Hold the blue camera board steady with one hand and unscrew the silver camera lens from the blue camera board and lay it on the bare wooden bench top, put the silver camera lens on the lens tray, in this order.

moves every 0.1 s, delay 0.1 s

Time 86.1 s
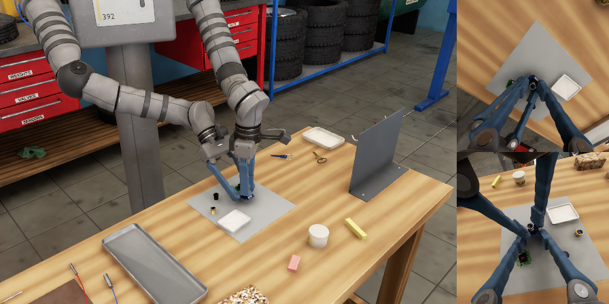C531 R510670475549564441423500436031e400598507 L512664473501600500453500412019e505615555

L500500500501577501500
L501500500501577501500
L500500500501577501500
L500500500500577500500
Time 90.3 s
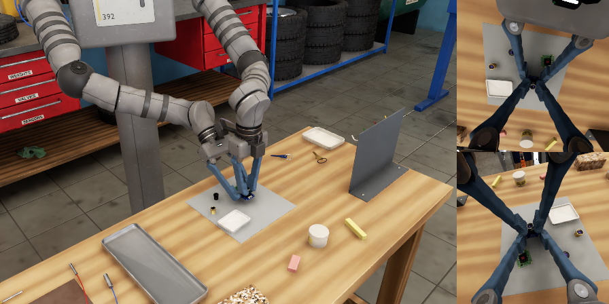C531 R510670475549564441423500436031e401598507 L512664473500600500560500580012e519608556

L500499500500423499500
L501499500500423499500
L501500500500422499500
L500500500500422500500e491507500
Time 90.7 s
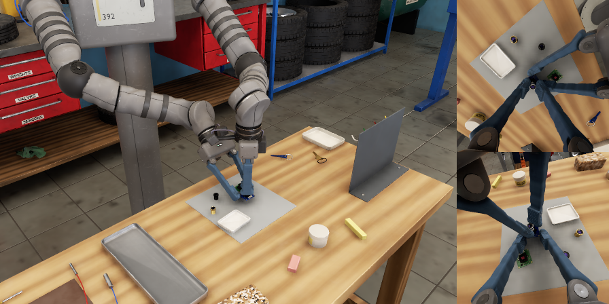C531 R510670475549564441423500436031e400598507 L512664473500600500494500600012e518608556

L500500500500422500500
L500500500500423500500
L500500500500423500500
L501500500500423500500
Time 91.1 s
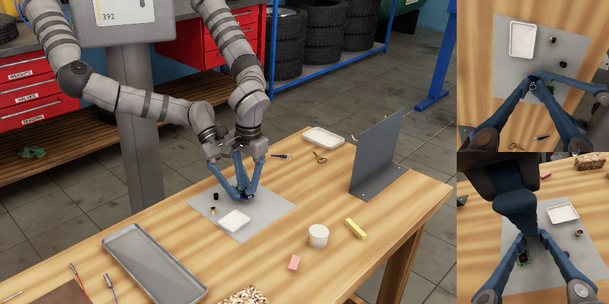C531 R510670475549564441423500436031e400598507 L512664473500600500417500556012e514611555

L500500500500423500500
L500500500500423500500
L500500500500423500500e485508499
L500500500500422499500
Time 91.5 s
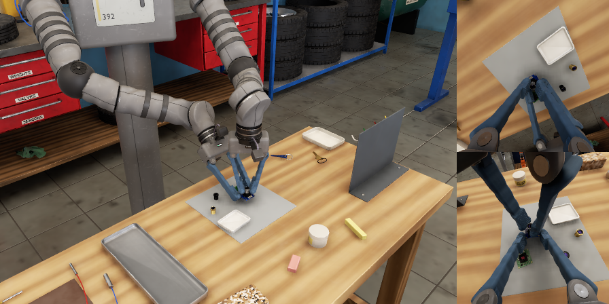C531 R510670475549564441423500436031e400598507 L512664473499600500402499479012e511613555

L500500500500422499500
L500500500500422499500
L500500501500423500500
L500500500500423500500
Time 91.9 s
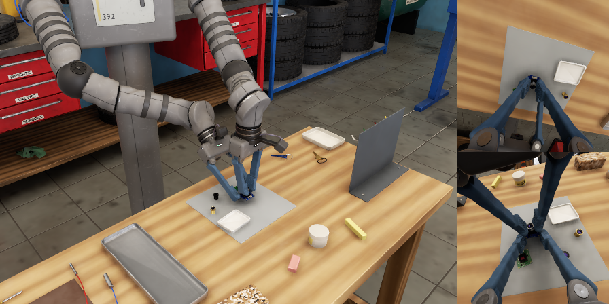C531 R510670475549564441423500436031e400598507 L512664473500600500449500414012e505615555

L500500500500423500500
L500500500500426500510
L500500501500445500507
L500500501500467500500
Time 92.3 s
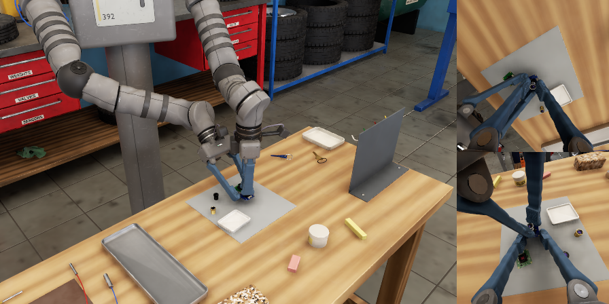C531 R510670475549564441423500436031e400598507 L512664473500600500525500403012e498617553

hold
hold
hold
hold
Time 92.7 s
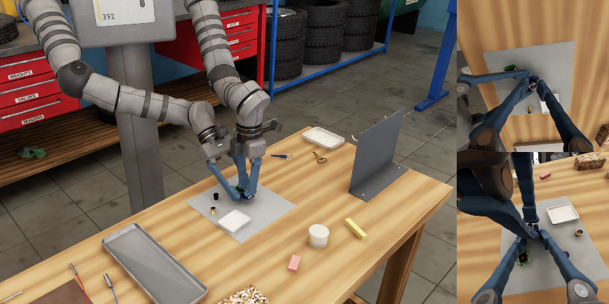C531 R510670475549564441423500436031e400598507 L512664473500600500544500410020e497617553

hold
L500500499500523500500
L500500499500545500500e518496503
L501500500500565500500e524494504
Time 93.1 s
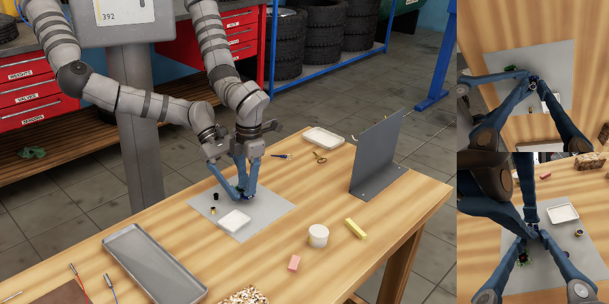C531 R510670475549564441423500436031e400598507 L512664473500600500528500404020e498617553

L501500501500573500500e526493505
L500500501500576500500
L500500500500577500500
L500500500500577500500
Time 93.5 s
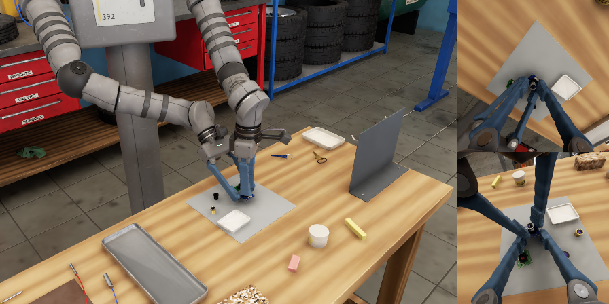C531 R510670475549564441423500436031e400598507 L512664473501600500453500412020e506615555

L500500500501577501500
L500500500501577501500
L500500500501578500500
L500500500500578500500
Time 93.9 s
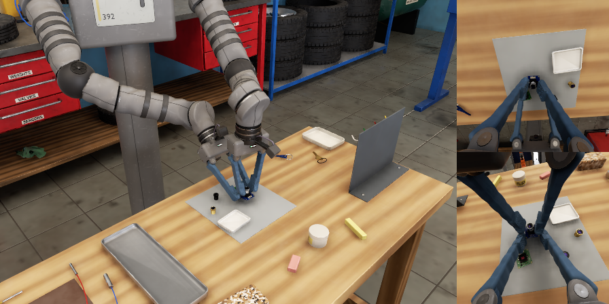C531 R510670475549564441423500436031e400598507 L512664473500600500407500463020e510613555

L500500500500578500500
L500500500500578501500
L500500500500577501500
L500500500500577501500
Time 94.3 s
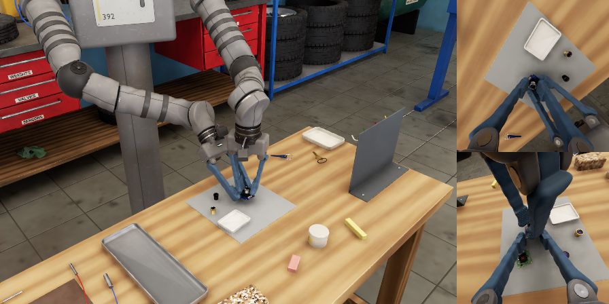C531 R510670475549564441423500436031e400598507 L512664473500600500410500543020e514611555

L500500500500577500500
L500500500500578500500
L501500500500578500500
L500500500500578500500
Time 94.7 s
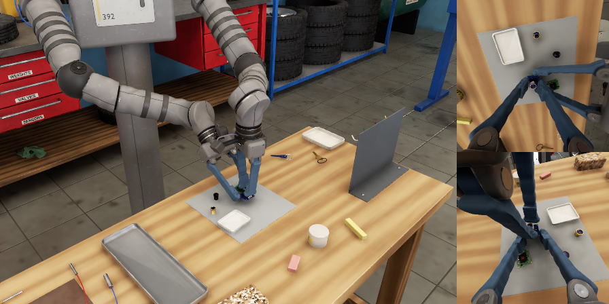C531 R510670475549564441423500436031e400598507 L512664473500600500479500598020e518608556

L500500500500578500500e505497501
L500500500500578500500e504498501
L500500500500577500500e504498501
L500500500500577500500e504497501
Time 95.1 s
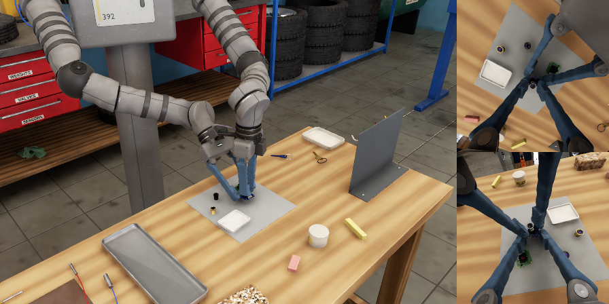C531 R510670475549564441423500436031e400598507 L512664473500600500548500588020e519607556

L500500500500577500500
L500500500500578501500
L500500500500578501500
L500500500500578500500
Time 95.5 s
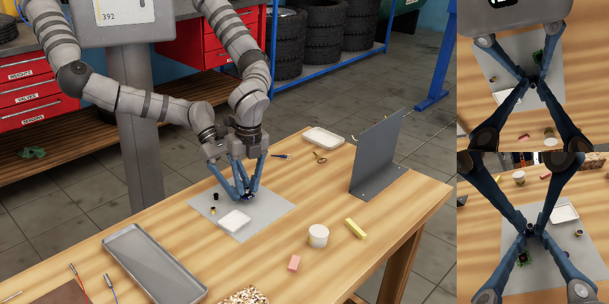C531 R510670475549564441423500436031e400598507 L512664473500600500599500515020e521606556

L500500500500574500500
L500500500500555500500
L500500500500533500500
hold
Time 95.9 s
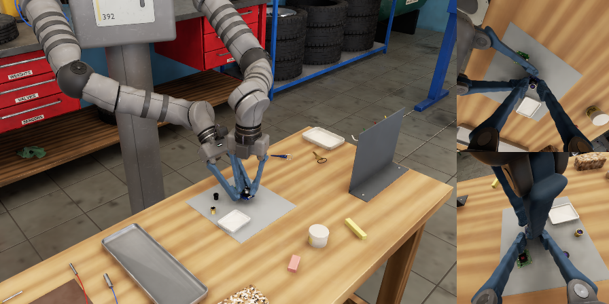C531 R510670475549564441423500436031e400598507 L512664473500600500590500456020e522605556

L500500500500505500480
hold
hold
hold
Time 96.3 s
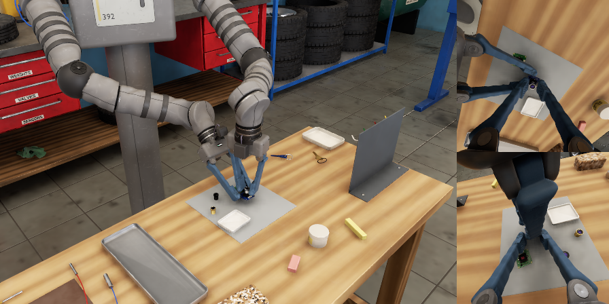C531 R510670475549564441423500436031e400598507 L512664473500600500586500449014e522605556

hold
hold
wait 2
L500500500500477500500
L500499500500455500500e496504501
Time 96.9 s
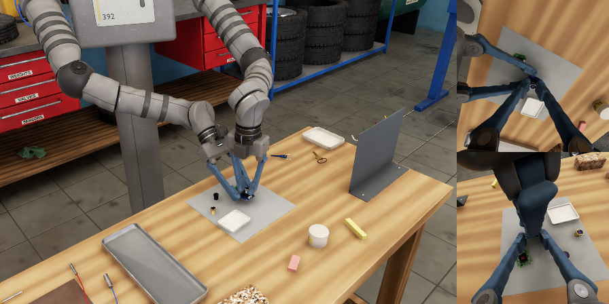C531 R510670475549564441423500436031e400598507 L512664473500600500588500452012e522605556

L500499500500436500500
L500499500500428500500
L500500500500424500500
L500500500500423500500
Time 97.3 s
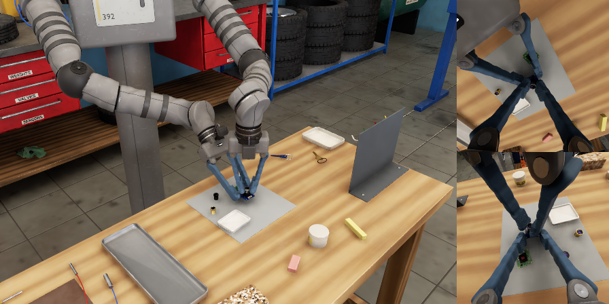C531 R510670475549564441423500436031e400598507 L512664473500600500600500509012e521606555

L500500500500422500500
L500500500500422500500e494505501
L500500500500422499500
L500499500500423499500
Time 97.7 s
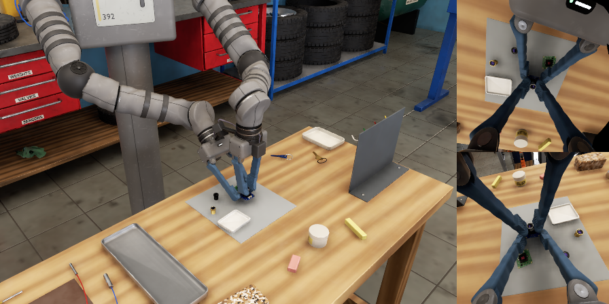C531 R510670475549564441423500436031e400598507 L512664473500600500561500579012e520607556

L500499500500423499500
L500499500500423500500
L501500500500422500500
L501500500500422500500e492506500
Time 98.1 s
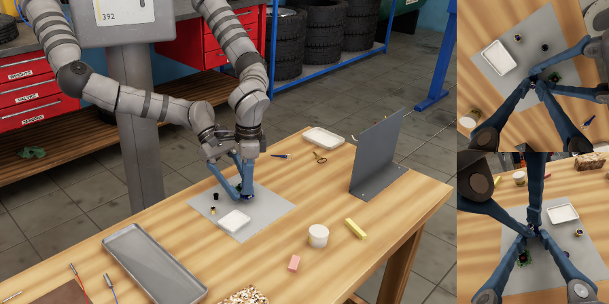C531 R510670475549564441423500436031e400598507 L512664473500600500475500597012e518608556

L501500500500422500500e490507500
L500500500500422500500
L500500500500422499500
L500500500500422499500
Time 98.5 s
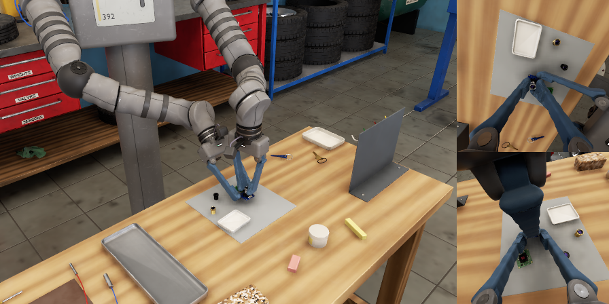C531 R510670475549564441423500436031e400598507 L512664473500600500412499548012e515610555

L500500500500423499500
L500500500500423500500
L500500500500423500500
L500500500500422500500
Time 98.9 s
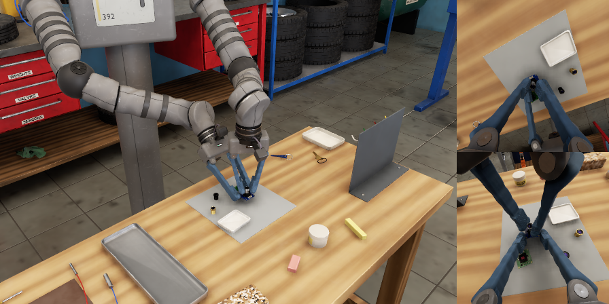C531 R510670475549564441423500436031e400598507 L512664473500600500402500479012e512612555

L500500500500422500500
L500500500500422500500
L500500500500422499500
L500500500500423499500
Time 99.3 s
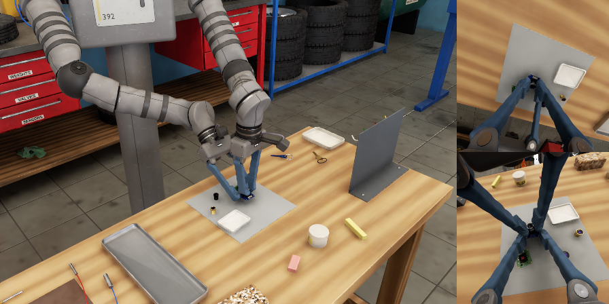C531 R510670475549564441423500436031e400598507 L512664473499600500457500410012e507614555

L500500500500423499500
L500500500500426500510
L500500500500445500507
L500500501500467500500
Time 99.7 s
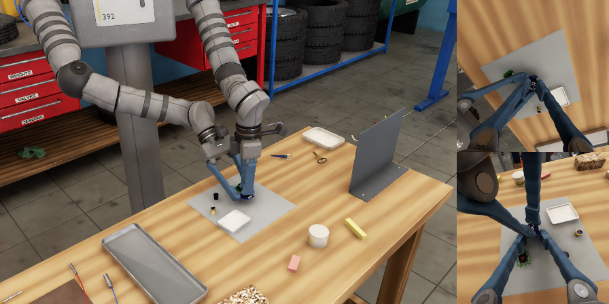C531 R510670475549564441423500436031e400598507 L512664473500600500525500403012e502616554

hold
L500500500
hold
hold
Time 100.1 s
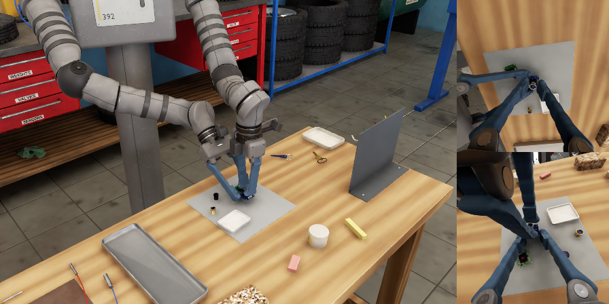C531 R510670475549564441423500436031e400598507 L512664473500600500543500410020e499617554

hold
L500500500500523500500
L500500500500545500500
L500500500500565500500
L500500500500573500500
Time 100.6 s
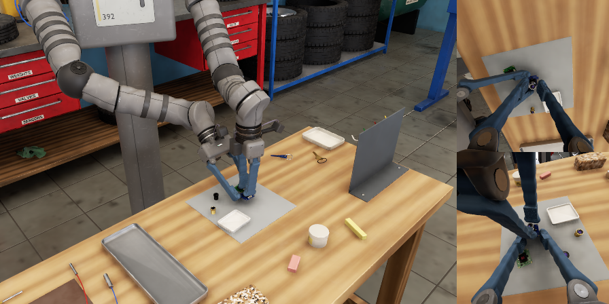C531 R510670475549564441423500436031e400598507 L512664473500600500520500402020e502616554

L500500500500576500500
L501500500500577500500
L500500500500578501500
L500500500501578500500
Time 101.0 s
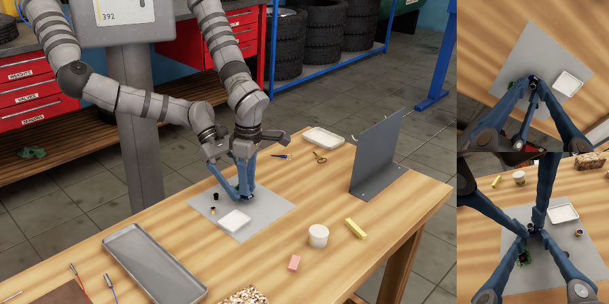C531 R510670475549564441423500436031e400598507 L512664473501600500444500417020e508614555

L500500501501578500500
L500500500500578500500
L501500500500578501500
L500500500500578501500
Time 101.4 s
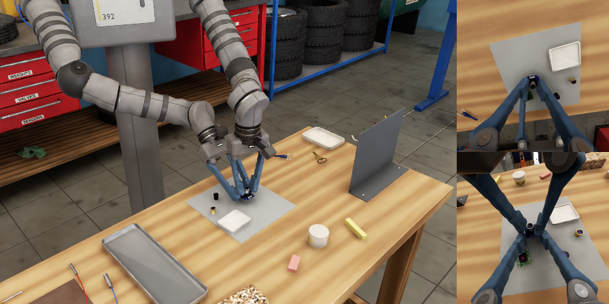C531 R510670475549564441423500436031e400598507 L512664473501600500401501484020e513612555

L500500500500578500500
L500500500500578500500
L500500500500578500500
L500500500500578500500
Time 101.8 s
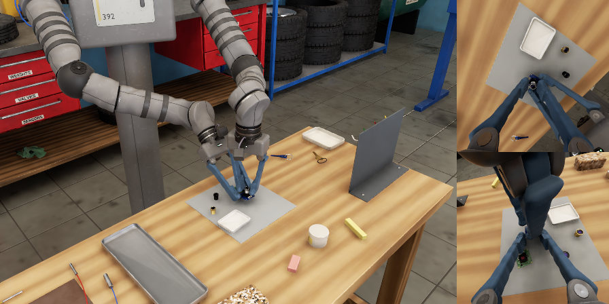C531 R510670475549564441423500436031e400598507 L512664473500600500421500562020e516610556

L500500501500578500500
L500500500500578500500
L500500500500578500500e504497500
L501500500500578500500
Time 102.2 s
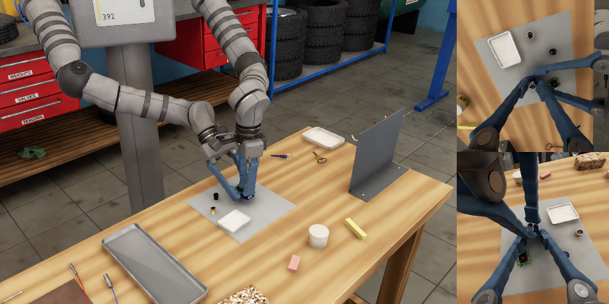C531 R510670475549564441423500436031e400598507 L512664473500600500491500600020e519608556

L500500500500578500500
L500499500500578500500
L500500500500578500500
L500500500500578500500
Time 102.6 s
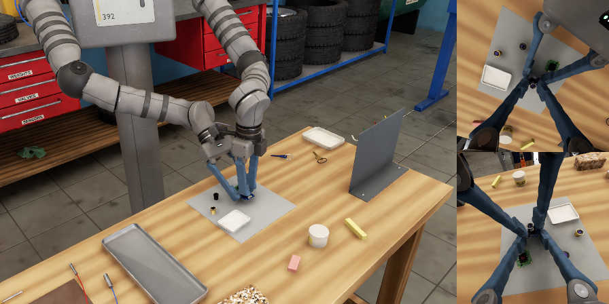C531 R510670475549564441423500436031e400598507 L512664473500600500559500581020e520607556

L500500500500578500500
L500500500500578500500
L500500500500577500500e502498500
L500500500500574500500
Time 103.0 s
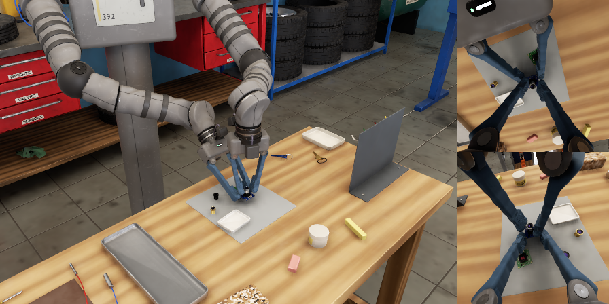C531 R510670475549564441423500436031e400598507 L512664473500600500600500502020e522605556

L500500500500555500500
L500500500500533500500
hold
L500500500500505501480
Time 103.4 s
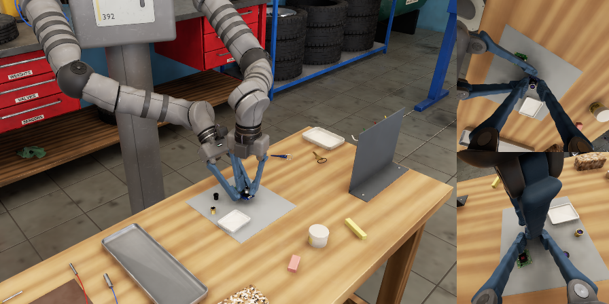C531 R510670475549564441423500436031e400598507 L512664473500600500586500449020e522605556

hold
hold
L500500500500500500500
hold
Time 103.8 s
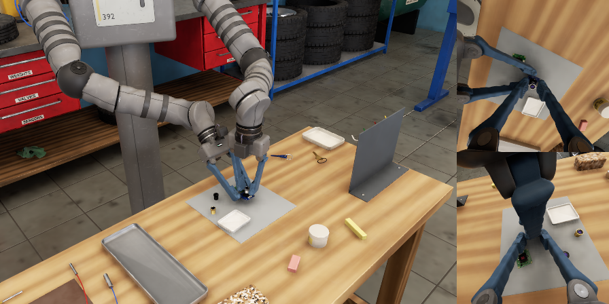C531 R510670475549564441423500436031e400598507 L512664473500600500585500447019e522605556

hold
hold
hold
L500500500500478500500
L500500500500455500500
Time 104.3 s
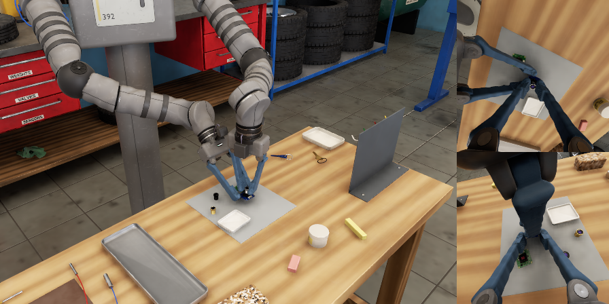C531 R510670475549564441423500436031e400598507 L512664473500600500586500449012e522605556

L500500500500435500500
L500500500500427500500
L500500500500424500500e495504500
L500500500500423500500e494505500
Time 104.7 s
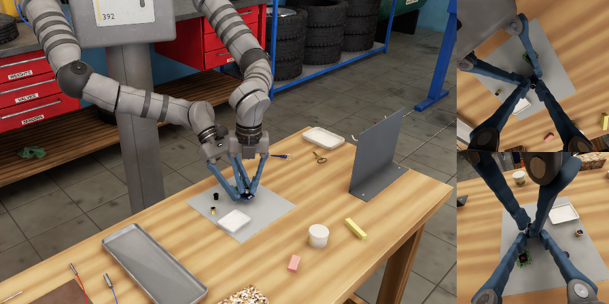C531 R510670475549564441423500436031e400598507 L512664473500600500599500517012e521606556

L500499500500422500500e493505500
L500500500500422500500
L500500500500422500500
L500500500500422500500
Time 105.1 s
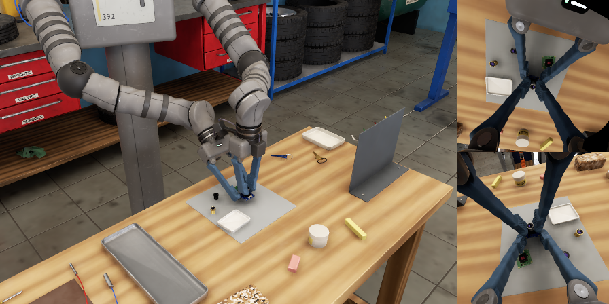C531 R510670475549564441423500436031e400598507 L512664473500600500555500584012e520607556

L500500500500422500500
L500499500500422500500
L500499500500422500500
L501500500500422500500e491506499
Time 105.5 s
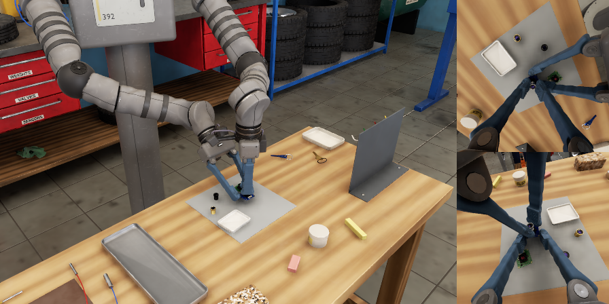C531 R510670475549564441423500436031e400598507 L512664473500600500487500599012e519608556

L501500500500422500500
L500500500500422500500
L500500500500422500500
L500500500500422500500
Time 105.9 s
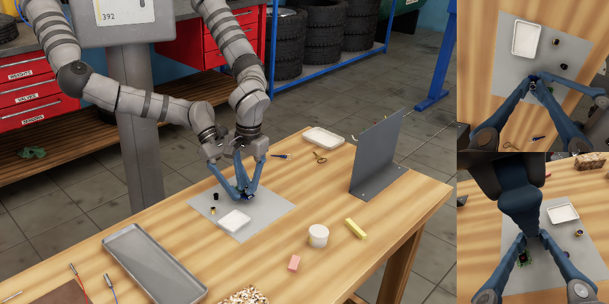C531 R510670475549564441423500436031e400598507 L512664473500600500419500558012e516610556

L500500500500422500500
L500500500500422500500
L500500500500422500500
L500500500500422500500
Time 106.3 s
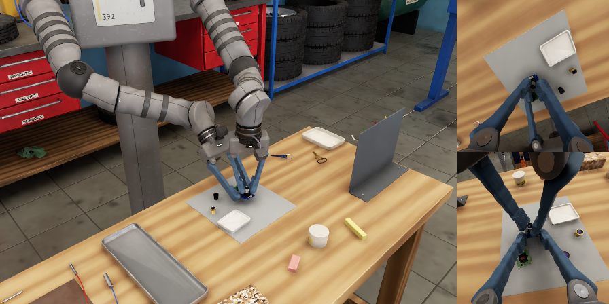C531 R510670475549564441423500436031e400598507 L512664473500600500402500480012e513611556

L500500500500422500500
L500500500500422500500e481508497
L500500500500422500500
L500500500501422500500
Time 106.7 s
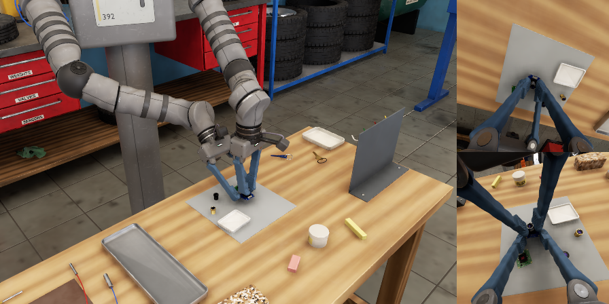C531 R510670475549564441423500436031e400598507 L512664473500600500448499415012e509614555

L500500500501422500500
L500500500501426500510
L500500500500444499507
hold
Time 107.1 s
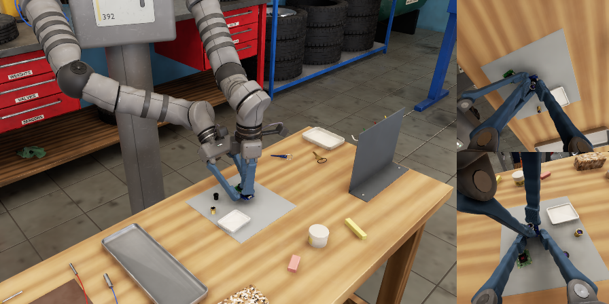C531 R510670475549564441423500436031e400598507 L512664473499600500531500405012e501616554

hold
L500500501500495500500
hold
hold
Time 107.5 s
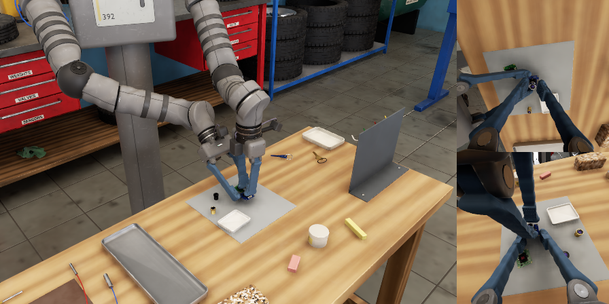C531 R510670475549564441423500436031e400598507 L512664473500600500544500410019e500617554

hold
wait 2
L500500500500523500500
L500500499500546500500
L500500499500565500500
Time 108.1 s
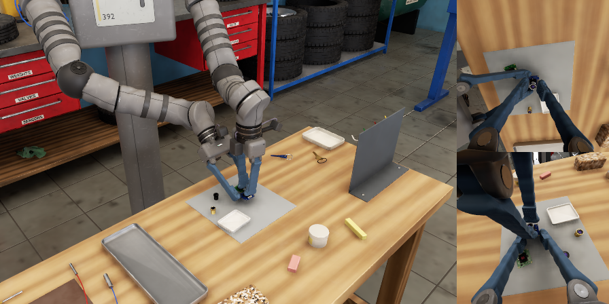C531 R510670475549564441423500436031e400598507 L512664473500600500540500409019e500617554

L501500500500573500500
L500500500500576500500
L501500500500577500500
L500500500500578500500
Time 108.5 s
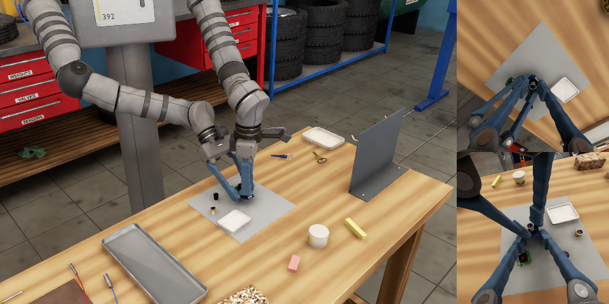C531 R510670475549564441423500436031e400598507 L512664473500600500462500408019e507614555

L500500500500578500500
L500500501500578501500
L500500500501578501500
L500500500501578500500
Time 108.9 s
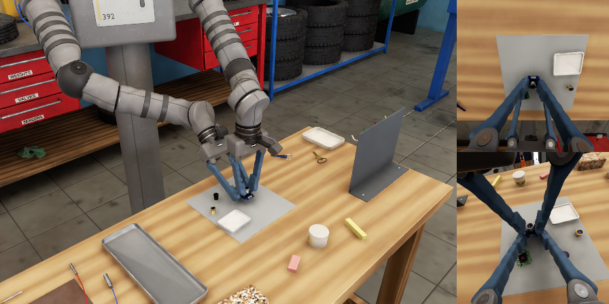C531 R510670475549564441423500436031e400598507 L512664473500600500406500465019e512612555

L500500500500578500500
L500500500500578500500
L500500500500578500500
L500500500500578500500
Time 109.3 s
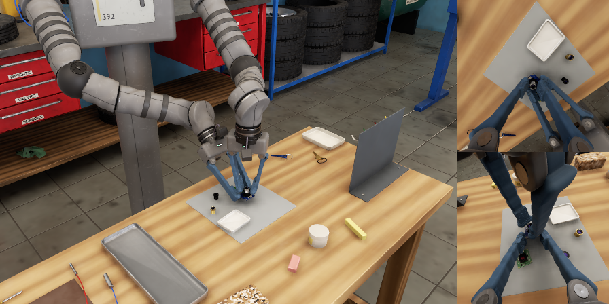C531 R510670475549564441423500436031e400598507 L512664473500600500410500544019e515610556

L500500500500578500500
L501500500500578500500
L500500500500578500500
L500500500500578500500
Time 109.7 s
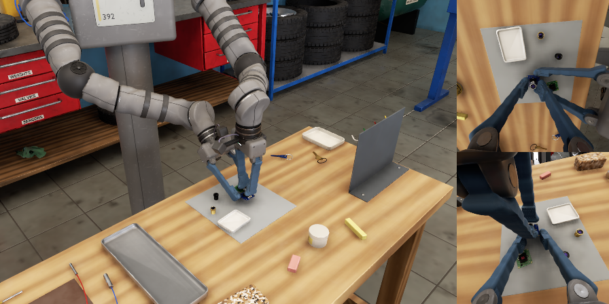C531 R510670475549564441423500436031e400598507 L512664473500600500471500596019e518608556

L500500500500578500500
L500500500500578500500e504497500
L499500500500578500500e503497500
L500500500500578500500e503498500
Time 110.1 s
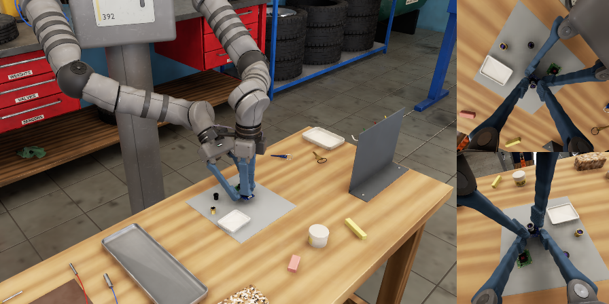C531 R510670475549564441423500436031e400598507 L512664473500600500541500591019e520607556

L500500500500578500500e504497500
L500500500500578500500e504497500
L500500501500578500500e504497500
L501500500500578500500
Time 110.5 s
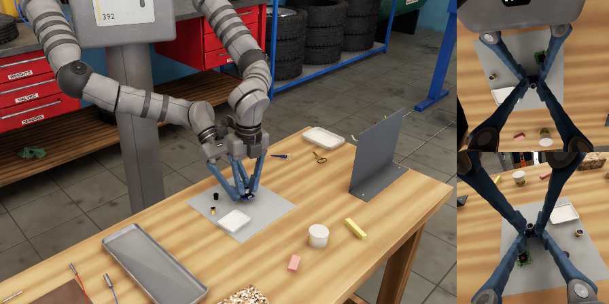C531 R510670475549564441423500436031e400598507 L512664473500600500597500523019e521606556

L501500500500574500500
L500500500500556500500
hold
hold
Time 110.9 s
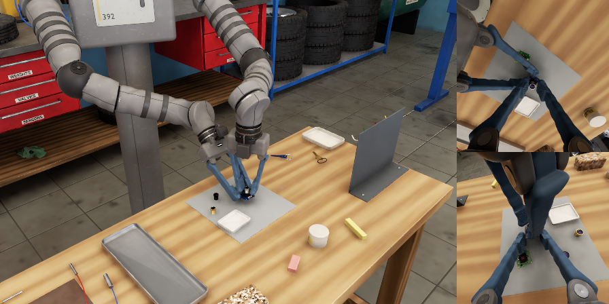C531 R510670475549564441423500436031e400598507 L512664473500600500588500453019e522605556

L500500500500505500481
hold
hold
hold
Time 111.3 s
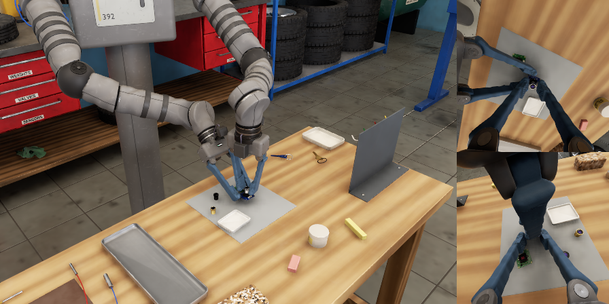C531 R510670475549564441423500436031e400598507 L512664473500600500584500446018e522605556

hold
hold
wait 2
L500500500500477500500
L500500500500455500500
